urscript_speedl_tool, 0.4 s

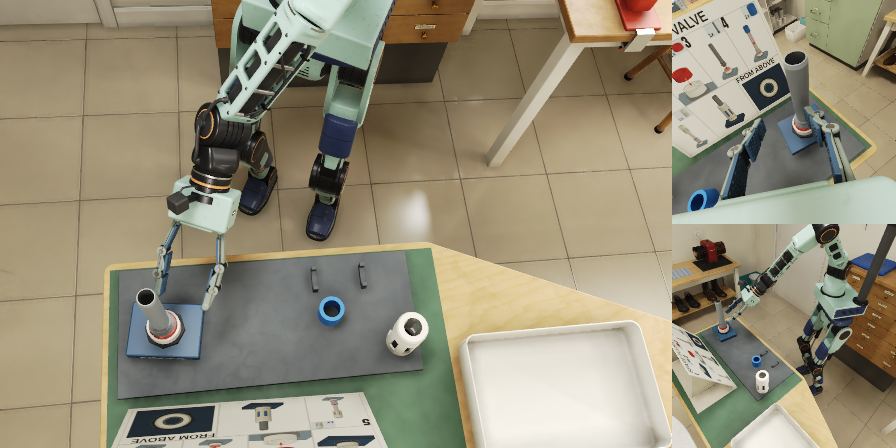R -144 1046 312, -21 64 -74, -96 1 28, 68. Camera 1216, 9 92 39, 99 -10 0

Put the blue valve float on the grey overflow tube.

speedl(in_tool([-0.098, -0.211, -0.024, 0.32, 0.06, -0.26]), a=5)
rq_move(129)
